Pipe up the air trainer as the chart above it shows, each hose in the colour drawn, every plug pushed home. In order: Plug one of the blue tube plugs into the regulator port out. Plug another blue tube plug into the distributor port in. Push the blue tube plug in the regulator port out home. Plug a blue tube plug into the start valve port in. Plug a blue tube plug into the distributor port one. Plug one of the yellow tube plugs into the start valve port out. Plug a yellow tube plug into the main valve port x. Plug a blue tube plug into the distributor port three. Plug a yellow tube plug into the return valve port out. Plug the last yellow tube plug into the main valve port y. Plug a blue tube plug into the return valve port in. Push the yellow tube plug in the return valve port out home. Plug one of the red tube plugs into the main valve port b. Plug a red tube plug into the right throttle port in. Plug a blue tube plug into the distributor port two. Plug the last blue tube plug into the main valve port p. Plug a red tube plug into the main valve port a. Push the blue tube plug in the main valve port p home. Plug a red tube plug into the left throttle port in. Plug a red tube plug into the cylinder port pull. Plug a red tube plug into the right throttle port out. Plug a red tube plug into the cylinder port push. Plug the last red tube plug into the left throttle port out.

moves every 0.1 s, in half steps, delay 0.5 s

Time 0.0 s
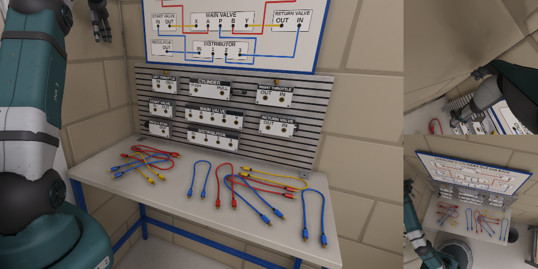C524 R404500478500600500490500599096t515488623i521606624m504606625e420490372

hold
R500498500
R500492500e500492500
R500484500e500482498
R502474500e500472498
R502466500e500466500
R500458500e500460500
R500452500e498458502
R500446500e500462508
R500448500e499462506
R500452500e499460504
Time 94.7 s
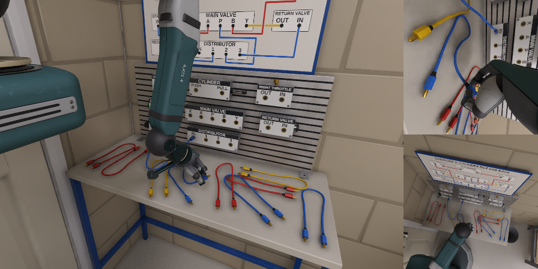C524 R504600395561579490505509599000t520536604i519557607m506545562e485470383

R480394531494486501500
R480394531494488501500
R482394532494488501500
R480396533494488501500
R480394533494488501500
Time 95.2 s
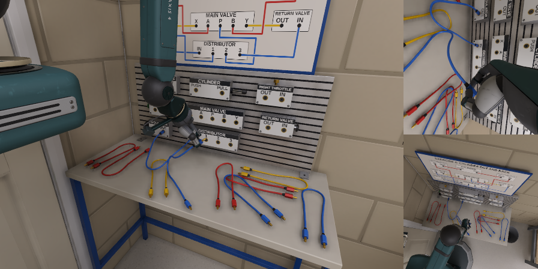C524 R499572403561579492493515599000t520536604i519557607m506545562e472439378

R473398536492484502500t501516491i503483488
R464406544492480502500
R450424557490476500500
R436446566490472500500
R425464574490468500500
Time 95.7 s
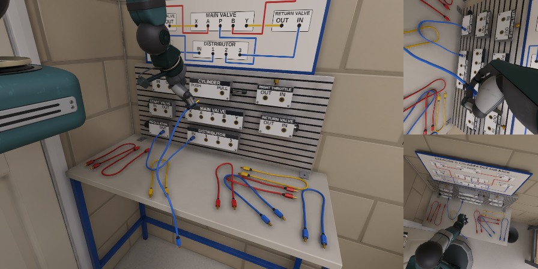C524 R493542412562579495481521596000t519536604i519557607m506545562e450411359

R420478577490468500500
R416486578488466500500
R412490579487466498500
R412494579489468498500
R412498579489468498500
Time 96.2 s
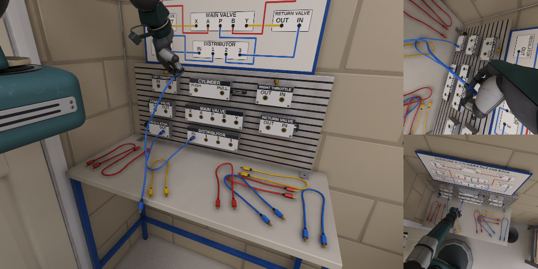C524 R482524424562578501462528588000t519536605i519557607m506545562e439404350

R417518574487470498500
R426548570487472496500
R444576558487476496500
R462594544489480496500
R474606532489484496500
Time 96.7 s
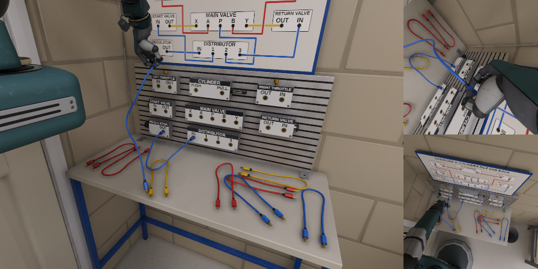C524 R461521444561578511439538570000t519536605i519557607m506545562e434406357

R479610529489486498500
R481610528489486498500
R483610526489486496500
R483608526489486498500
R485606525489486498500
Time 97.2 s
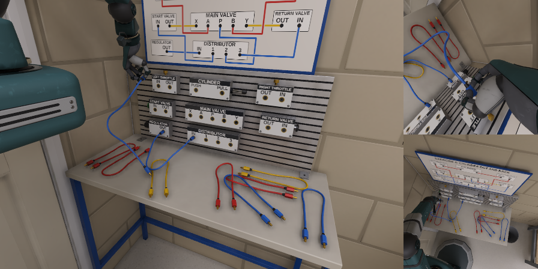C524 R447540460561578515427548548000t519536605i519557607m506545562e431420380

R492588532491488498500
R505556544495492497500
R514526552
R518508551
R516502540
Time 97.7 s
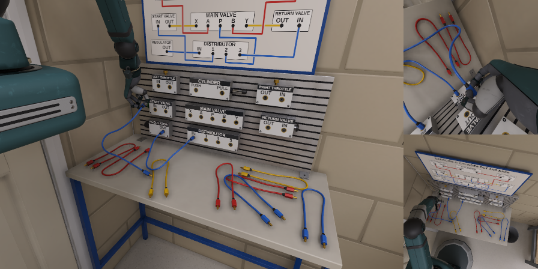C524 R443566466561578514423554535000t519536605i519557607m506545562e430437395

R508498521
hold
hold
hold
hold
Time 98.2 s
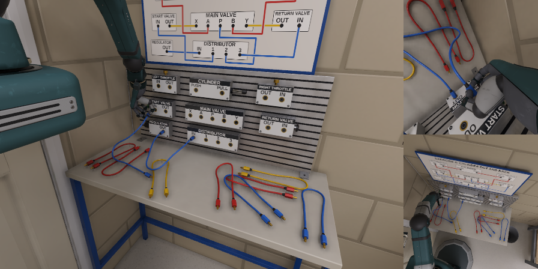C524 R446576479561578514423556530000t519536605i519557607m506545562e432456404

hold
hold
hold
hold
R506504509486496501500
R509504516476494501500
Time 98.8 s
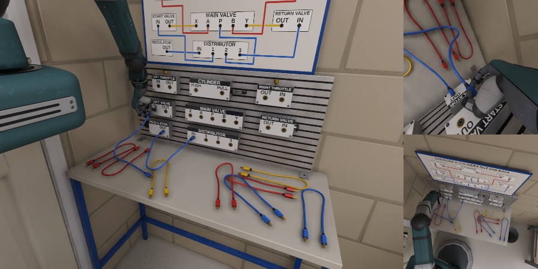C524 R446576480562577515423556530000t519536605i519557607m506545562e432456404

R509504516482496500500
R506502511492498500500
R505500505
R504498507
R504500509
R504500507
hold
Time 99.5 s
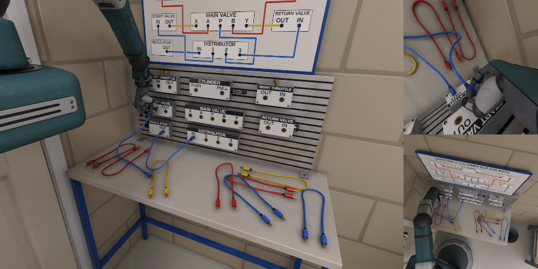C524 R448577482561579507422559521000t519536605i519557607m506545562e433464406

hold
R499496506
R498492509
R498490509
R498488509
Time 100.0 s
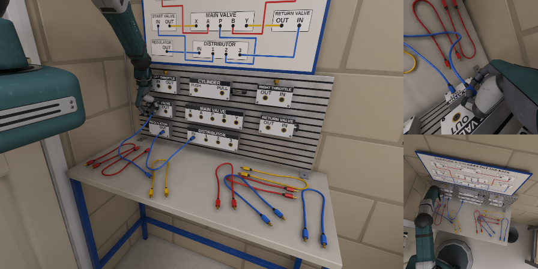C524 R449577483561579507422559520000t519536605i519557607m506545562e433466407

R496488509502500500500
R498486511504498499500
R500488512506496499500
R503490514508494498500t501516492i504482487
R503490516510494498500
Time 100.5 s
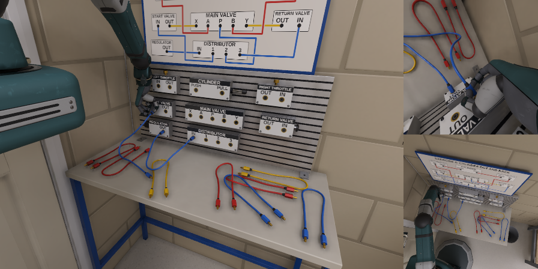C524 R448576484561579507422559520000t519536605i519557607m506545562e433466407

R504490518510496498500
R506488519
R506488521t500516490i504483488
R507488523
R506490521
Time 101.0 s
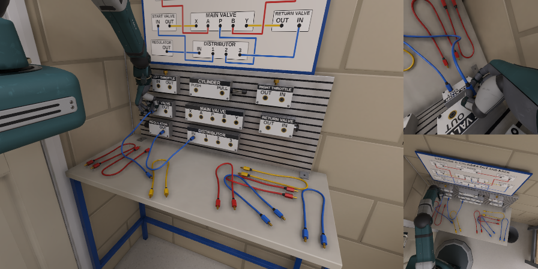C524 R448575485561578511422559519000t520536605i519557607m506545562e432464406

R506490519
R506490519504500499500
hold
hold
R502492512
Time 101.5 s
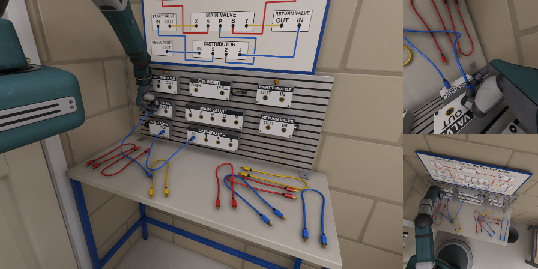C524 R449575487562577514422559520000t521537604i519558608m506545562e433465406

R499494506
R498496500502500500500
R497498495
hold
hold
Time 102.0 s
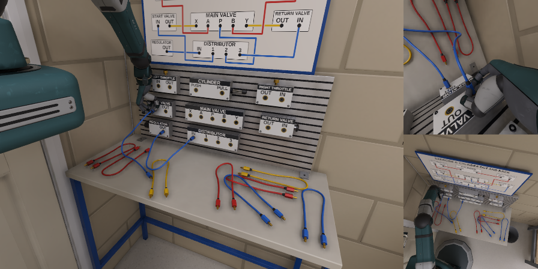C524 R449575487562577514422559519000t522537604i519558608m506545562e433465406

hold
Rt500508496i502490495
R497496496t501500500i500499500
R489488496500498500500t500498500i500502500
R482478489500496500500t500500499i500500499
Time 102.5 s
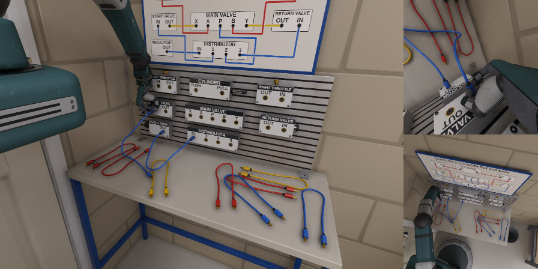C524 R449575487562577515422559520000t520537604i518558608m506545562e433464406

R471474475500494500500t500499499i500501499
R465476458500494500500m500500501
R466482450500494500500t499493502i499507500m500499505
R467484449500494500500t498494502m500499506
R479490467t497495502m500500506
R491496487t498498500m500500506
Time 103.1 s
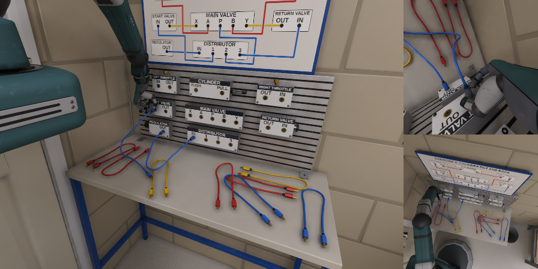C524 R445572484562577517421559518002t520535604i518559608m506545562e431458405

Ri500501500m500500505
Rm500499504
hold
hold
R507506482502510502500m500500501
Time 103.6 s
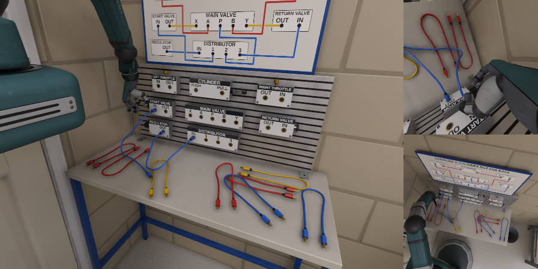C524 R439568475561577519421559515012t518528607i517566608m506544569e428448401

R514512458507526505500t500499501
R519516443510534508500
R520516439512536508500
R519518441510536508500
R519518441510536510500i500501500
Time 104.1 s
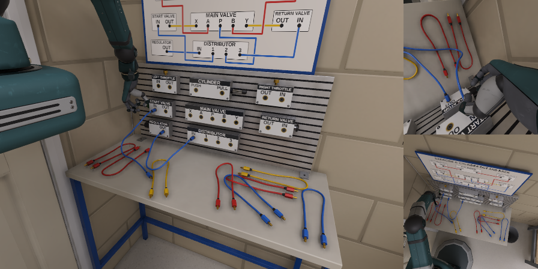C524 R439569474561577518421558518012t518528606i517567608m506543574e428448401

R521518441510536510500
R521516443510534510500
R519518443510534510500
R521518443510534510500
R521516443510536510500
